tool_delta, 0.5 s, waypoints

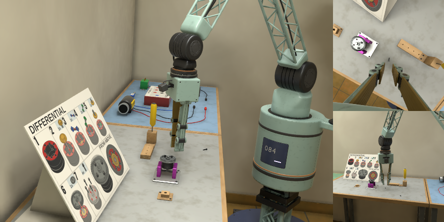R 76 513 1394, 0 100 0, -30 0 95, 30. Base. Camera 584, 2 28 96, 100 -7 0

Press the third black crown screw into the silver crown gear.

R499500540500500502485 B500500500
